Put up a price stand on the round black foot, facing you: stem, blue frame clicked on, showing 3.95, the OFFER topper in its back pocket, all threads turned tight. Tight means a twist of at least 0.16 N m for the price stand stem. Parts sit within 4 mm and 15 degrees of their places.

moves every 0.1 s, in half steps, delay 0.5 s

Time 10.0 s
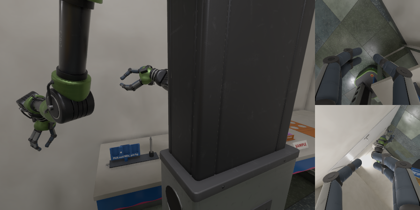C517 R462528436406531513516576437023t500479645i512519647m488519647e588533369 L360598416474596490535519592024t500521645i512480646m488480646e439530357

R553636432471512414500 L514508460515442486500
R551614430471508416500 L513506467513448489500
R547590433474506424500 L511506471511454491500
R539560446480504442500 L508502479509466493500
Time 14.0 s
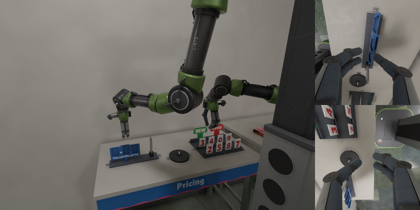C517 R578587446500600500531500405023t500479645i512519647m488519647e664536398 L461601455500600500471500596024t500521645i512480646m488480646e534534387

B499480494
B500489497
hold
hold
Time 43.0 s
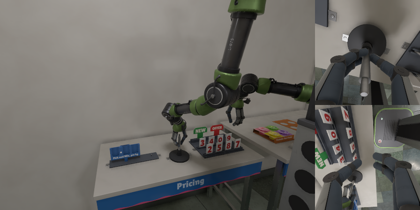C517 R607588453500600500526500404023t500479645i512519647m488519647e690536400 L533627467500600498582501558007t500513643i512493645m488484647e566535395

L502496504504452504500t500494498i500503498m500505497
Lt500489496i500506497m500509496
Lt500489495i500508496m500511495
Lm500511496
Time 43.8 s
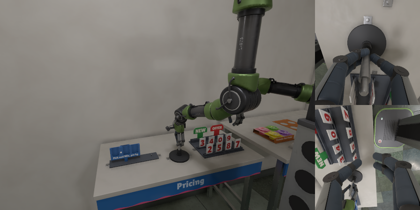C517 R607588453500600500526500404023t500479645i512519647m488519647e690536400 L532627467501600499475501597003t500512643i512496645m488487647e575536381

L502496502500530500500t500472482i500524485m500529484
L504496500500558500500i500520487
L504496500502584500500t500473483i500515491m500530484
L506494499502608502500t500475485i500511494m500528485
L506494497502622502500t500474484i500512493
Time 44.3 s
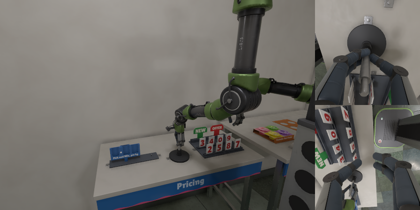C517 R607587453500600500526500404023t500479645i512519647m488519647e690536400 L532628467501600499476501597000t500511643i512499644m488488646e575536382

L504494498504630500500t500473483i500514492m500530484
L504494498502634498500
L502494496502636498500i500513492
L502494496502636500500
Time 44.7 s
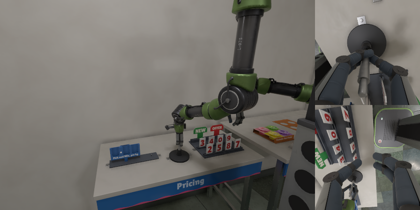C517 R607588453500600500526500404023t500479645i512519647m488519647e690536400 L533628467501600499508501600000t500510642i512504642m488488646e574536384

L500494496502636500500
L500494496500634500500
L498494496500628498500
L498494496498616498500i500512493m500530483
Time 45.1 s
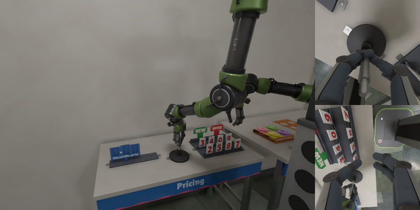C517 R607588453500600500526500404023t500479645i512519647m488519647e690536400 L533628467500600499573501569000t500510642i512504642m488488646e568536391

L496494496500594500500
L496494496500568500500m500529483
L496494498500542500500
hold
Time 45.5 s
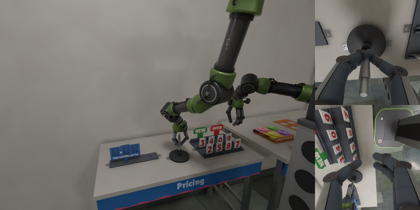C517 R607588453500600500526500404023t500479645i512519647m488519647e690536400 L534628467500600500600500499000t500510642i512504642m488488646e561533402

hold
Li500518488m500527485
hold
hold
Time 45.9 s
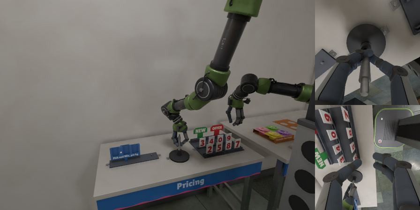C517 R607588453500600500526500404023t500479645i512519647m488519647e690536400 L534628466501600499587499451000t500510642i512503643m488489646e558531409

L496494500504518502500
L496494500504534502500
L494494501504558500500
L494494501502574500500
L494494501502574500500
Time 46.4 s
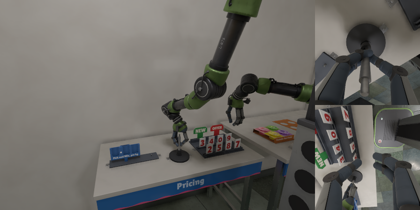C517 R607588453500600500526500404023t500479645i512519647m488519647e690536400 L534628466501600498584498446000t500510642i512503643m488490646e557531411

L496494500502564500500
L496494500504544498500
hold
hold
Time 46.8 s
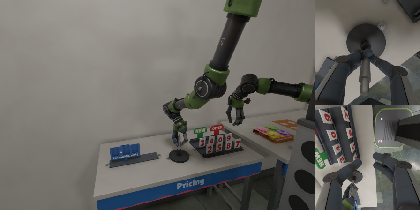C517 R607587453500600500526500404023t500479645i512519647m488519647e690536400 L534628466500600499573499431000t500510642i512502643m488490646e558530412

hold
hold
R492502505t500504500i500496500m500496500 Lm500524485
R484508516 L494492501t500482490i500510495m500515490
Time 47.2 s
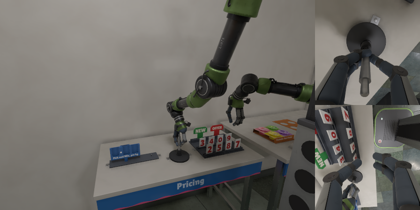C517 R607588453500600500526500404023t500479645i512519647m488519647e690536400 L534628466495600496551499414000t500510642i512500643m488492647e559530414

R469516531t500503499i500497499m500497499 Lt500502500i500490502m500496497
R456524543t500512495i500490496m500490496 L494490503t500516503i500476504m500483499
R447526552t500504499i500497499m500497499 Lt500520503i500473504m500481499
R443528556t500509497i500492498m500492498 L491486507t500518503i500470505m500480500
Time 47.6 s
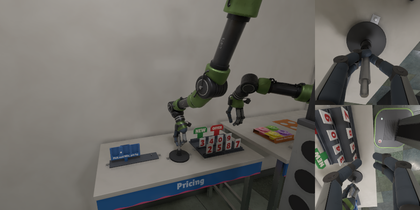C517 R607588453500600500526500404022t500480645i512519647m488519647e690536401 L534628466494600496551499414000t500510642i512499643m488492647e560530414

R442530558t500512495i500490497m500490497 Lt500508501i500469505m500481500
R440530560t500495503i500504502m500504502 L486484516513510489500t500502500i500468505m500482499
R440532562t500491504 L482476520515492488500t500499500i500467505m500482499
R440530562 L482466522515470490500i500465505m500482499
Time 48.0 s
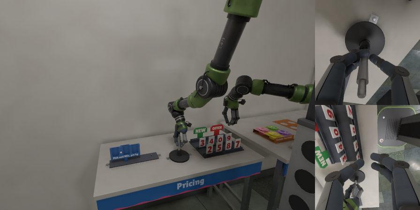C517 R601591460500600500526500404005t500489643i512511644m488511644e683536404 L534628464495600494550498414015t500521645i512492642m488485646e560530414

R442530560 L480452524517436494500i500463505m500483499
R442530558502498500500 L477436527518408498500i500462505m500484500
R444530558 L496452496510386497500i500500501m500503501
R447526554 L500450498506378497500i500517500m500510501
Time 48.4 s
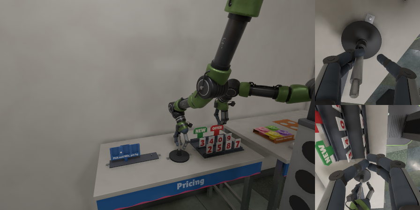C517 R591596470500600500526500404005t500489644i512511646m488511646e671535410 L535628463496600493552496415030t500529645i512485642m488477646e560530414

R458520544 L504448498504374498500i500521499m500511501
R471514533 L504446500502374498500i500514499
R484508520 L504446502502374500500
L504446502500374500500
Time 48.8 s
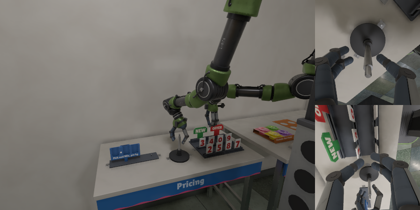C517 R582601479500600500527500404013t500484645i512515647m488515647e662533416 L533621467499600498579500439055t500528645i512451647m488461646e559531410

R500500502 L502448500500374500500m500501500
L498450498502376498500
L481456496502384498500
L461466494502398500500
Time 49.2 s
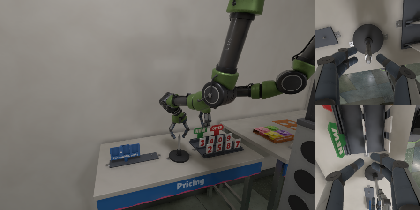C517 R575605487500600500527500404013t500484645i512515647m488515647e650528424 L532612467499600500599501515039t500528645i512472647m488472647e565535396

L429484489500422500500
L400500486500444500500
L380510482500458502500
L369514479500464502500
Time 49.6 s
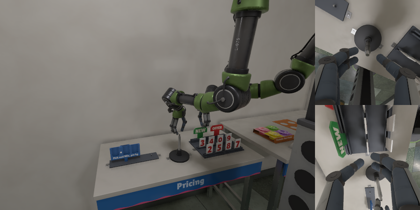C517 R575605487500600500527500404013t500484645i512515647m488515647e650528425 L532604467500600499571501570038t500528645i512473647m488473647e571536388

L365514478500466502500
R502498498 L363514478500466502500
L363514478500464502500
L363514480500464502500
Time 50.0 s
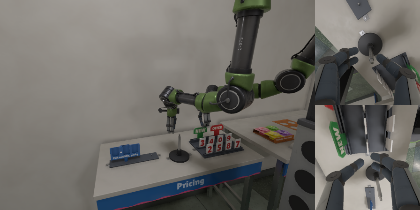C517 R575605487500600500527500404013t500484645i512515647m488515647e650528425 L517602465501600500531500595038t500528645i512473647m488473647e571536387

L363512480498464502500
L363512480498466502500
L363512480498466502500
L365514480500466502500
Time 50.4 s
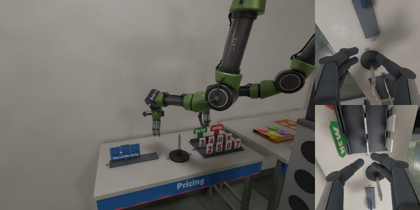C517 R575605487500600500527500404013t500484645i512515647m488515647e650528425 L494605462501600500511500599038t500528645i512473647m488473647e560535394

L377514480500468502500
L396516483500472502500
L428518487500480502500
L457520492500488502500
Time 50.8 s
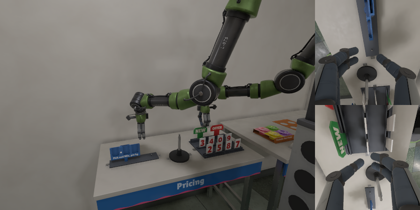C517 R575605487500600500527500404013t500484645i512515647m488515647e650528425 L471608459501600500491500600038t500528645i512473647m488473647e545530400

L483514496
L496506496
hold
hold
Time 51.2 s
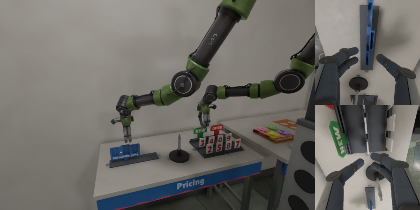C517 R575605487500600500527500404013t500484645i512515647m488515647e650528425 L454611457501600500476500597038t500528645i512473647m488473647e532524404

hold
hold
hold
hold
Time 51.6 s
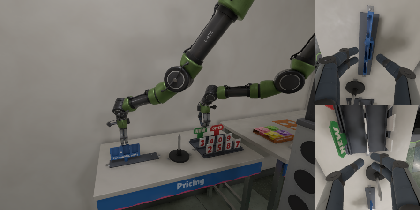C517 R575605487500600500527500404013t500484645i512515647m488515647e650528424 L450614456500600500473500596038t500528645i512473647m488473647e525519406

L504496500
hold
hold
L504496498
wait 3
R502506498e496506502 L502506498e494504503
R502522498e496522502 L502520498e494520503
R502540498e496538502 L502538498e494536503
R502556500e494548505 L502554500e490542505
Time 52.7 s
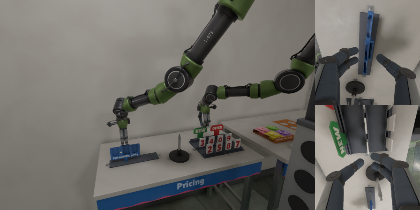C517 R575605487500600500527500404013t500484645i512515647m488515647e650528425 L450614456500600500473500596038t500528645i512473647m488473647e525520406

R502562500e494550505 L502562500e488544505
R502562500e494552505 L504562500e488546505
R502554498e496552502 L502554498e494550503
R504552498e498554502 L504550498e496552502
R504550498e498552502 L502548498e496550502
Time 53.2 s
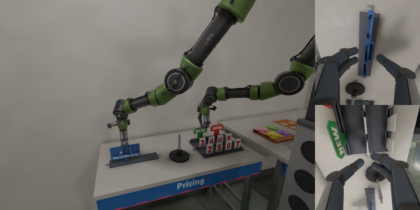C517 R575609487500600500527500404013t500484645i512515647m488515647e650531425 L450617456500600500473500596038t500528645i512473647m488473647e525522406

R504550498e498552502 L504548498e496550502
R502546500e498552502 L502544498e498552500
R502536500e500552500 L502534500e506556497
hold
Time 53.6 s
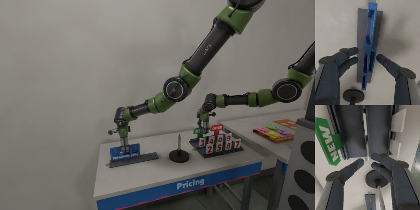C517 R575619487500600500527500404013t500484645i512515647m488515647e650540425 L450627456500600500473500596038t500528645i512473647m488473647e524530407

L504506498
R502500498
L504498498
hold
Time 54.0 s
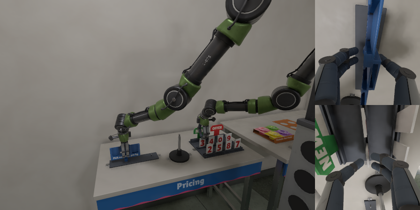C517 R575629487500600500527500404013t500484645i512515647m488515647e650551425 L450637456500600500473500596038t500528645i512473647m488473647e525542407

hold
Lt500495500i500506500m500505500
L504500498
Lt500495500i500506500m500505500
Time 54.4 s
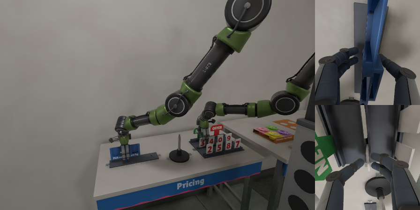C517 R575630487500600500527500404013t500484645i512515647m488515647e650553425 L450638456500600500473500596038t500528645i512473647m488473647e526545406

Lt500495500i500506500m500505500
Lt500495500i500506500m500505500
Lt500495500i500506500m500505500
Lt500495500i500506500m500506500
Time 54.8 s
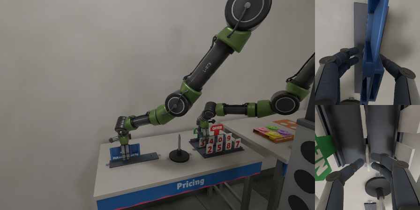C517 R575630487500600500527500404013t500484645i512515647m488515647e650553425 L450639456500600500473500596031t500525645i512476647m488476647e525545406

Lt500495500i500506500m500505500
Lt500495500i500506500m500506500
Lt500495500i500506500m500506500
Lt500497500i500502499m500506500
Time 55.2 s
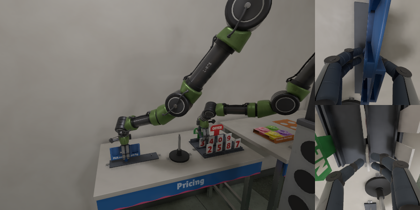C517 R575630487500600500527500404013t500484645i512515647m488515647e650553425 L450639456500600500473500596021t500520645i512482647m488481647e526545406

Lt500494497i500506497m500505498
Lt500480490i500517492m500515493
L502496500t500469480i500527486m500524486
L500486500t500466478i500529484m500527485
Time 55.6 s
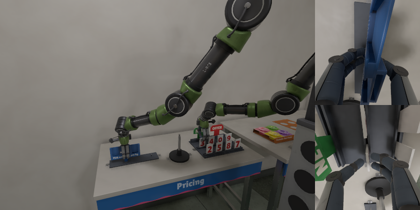C517 R575630487500600500527500404013t500484645i512515647m488515647e650553425 L450639456500600500473500596010t500514646i512488647m488487647e525545406

L502474500t500468479m500527485
L502456500i500529484
L502440500
L506420499
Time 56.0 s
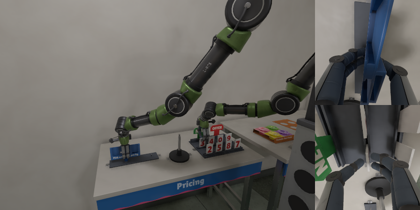C517 R575630487500600500527500404013t500484645i512515647m488515647e650553425 L450639456500600500473500596005t500512644i512489647m488489647e525545406

L514406501
L540396502498500500500
L567396507496500498500
L598408510494500499500
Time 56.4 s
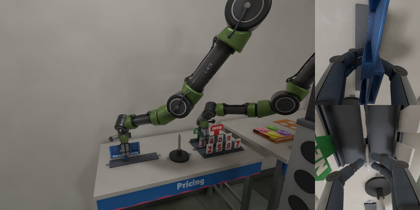C517 R575630487500600500527500404013t500484645i512515647m488515647e650553425 L450635456500600500473500596005t500511644i512489647m488489646e527546405

L614424512494500497500
L626436515492500497500
L628440515492500497500
L628442517492500497500
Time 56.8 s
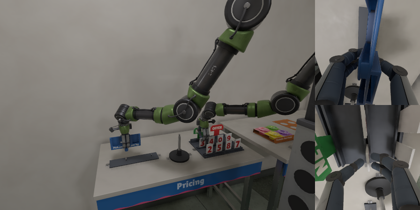C517 R575630487500600500527500404013t500484645i512515647m488515647e650553425 L453620456500600499473500596005t500511644i512489647m488489646e534550403

L630444515492500497500
L632450517494500497500
L634456516494500497500
L636468516
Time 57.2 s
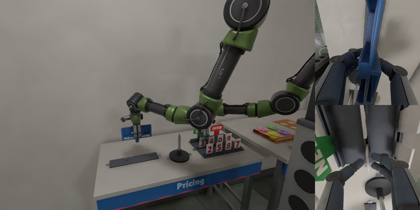C517 R575630487500600500527500404013t500484645i512515647m488515647e650553425 L471607459501600496473504596005t500511644i512489647m488489646e548556399

L638480516
L640490516498500498500
L636498516t500469481i500530483m500528484
L624504513
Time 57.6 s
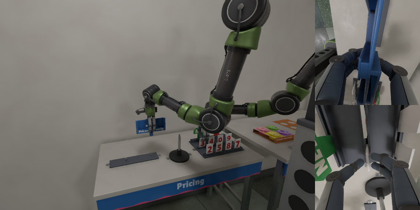C517 R575630487500600500527500404013t500484645i512515647m488515647e650553425 L495598462502600491473509596005t500511644i512489647m488489646e562560394

L606510511
L573516509
L543520504
L518516500
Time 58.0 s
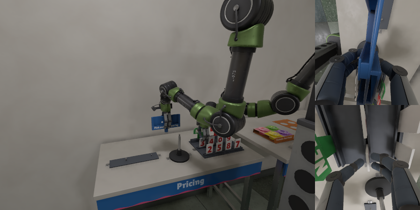C517 R575630487500600500527500404013t500484645i512515647m488515647e650553425 L515596465502599489473511596005t500511644i512489647m488489646e570561389

hold
hold
hold
hold
